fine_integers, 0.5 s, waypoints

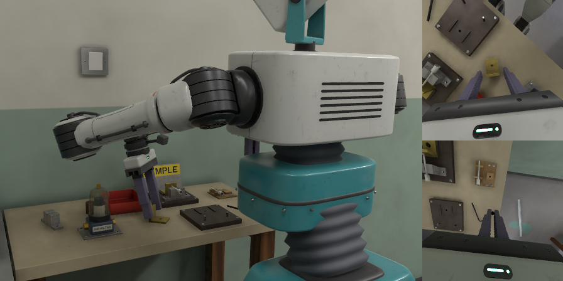R 469 -174 910, 0 0 -100, -6 -100 0, 9. L 470 168 830, -17 -18 -97, -73 69 0, 62. Base. Camera -609 636 1249, 84 -51 -18, -52 -86 2
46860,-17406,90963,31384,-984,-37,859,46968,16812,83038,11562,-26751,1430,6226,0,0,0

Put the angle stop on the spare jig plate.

46851,-17411,90962,31385,-985,-39,22,46956,16811,82734,11628,-26744,1445,2926,8,-6,2
